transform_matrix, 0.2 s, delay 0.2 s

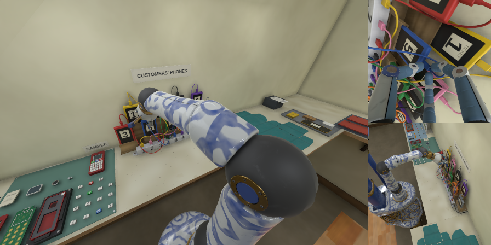R 568 46 198, 77 -2 -64, 64 -2 77, 15, tips 0 -21 144, 12 4 144, -11 5 144. Base. Head -26 35. Camera 20 112 516, 74 -36 -57, -44 -90 0
matrix: 0.025 0.642 0.766 0.568 1.000 -0.016 -0.019 0.046 0.000 0.767 -0.642 0.198; gripper: 0.015; thumb: 0.000 -0.021 0.144; index: 0.012 0.004 0.144; middle: -0.011 0.005 0.144
base: 0.000 0.000 0.000
head: -0.456 0.607

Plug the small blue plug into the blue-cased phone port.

matrix: 0.025 0.643 0.766 0.560 1.000 -0.016 -0.019 0.046 0.000 0.766 -0.643 0.204; gripper: 0.078; thumb: 0.000 -0.045 0.147; index: 0.044 0.026 0.146; middle: -0.041 0.024 0.147
